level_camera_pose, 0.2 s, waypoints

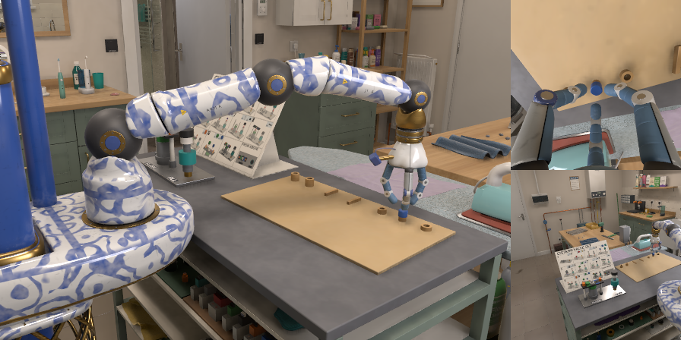R 354 441 1089, 1 100 1, 16 -1 99, 31, tips 0 -24 146, 20 12 147, -21 12 147. Base. Camera 503, 0 32 95, 100 0 0
R589610522501600501516499599031t500500500i500500500m500500500 B500500500

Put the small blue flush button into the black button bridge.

R589614523501600501516499599031t500501500i499499500m501499500
